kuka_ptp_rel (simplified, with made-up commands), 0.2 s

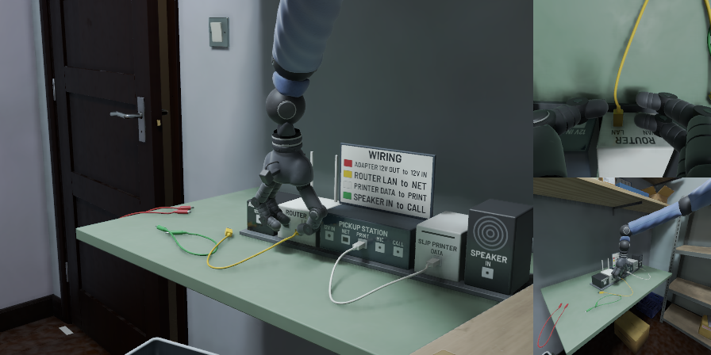R joints 79 37 -105 95 -62 -14 43, 782 -182 55, 12 7 -99, -23 97 5, 35, tips 0 -30 160, 15 27 160, -15 27 160. Torso joints 913. Base. Camera -68 -1240 474, 58 78 -22, 80 -60 0

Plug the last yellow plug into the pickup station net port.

PTP_REL {A1 0.92, A2 -1.86, A3 0.49, A4 1.93, A5 -3.08, A6 0.31, A7 3.01}
GRIP(34.1)
SET_thumb({thumb_x 0.0, thumb_y 1.0, thumb_z -0.3})
SET_base({forward 0.2, left 0.1, turn_left 0.05})
